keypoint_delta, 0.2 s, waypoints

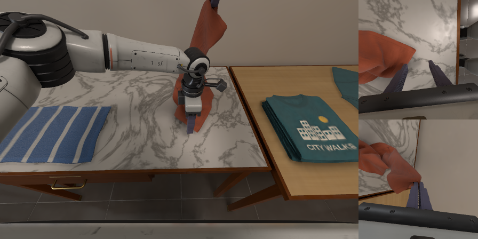R 110 106 553, -1 74 67, -1 -67 74, 4. L 41 448 332, 0 100 -1, 3 -1 -100, 64. Base. Head 0 52. Camera 684, 0 79 62, 100 0 0

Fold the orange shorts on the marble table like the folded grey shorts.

R500500500500496503500502496 L514516506500500500500500500 B500500500 E500499
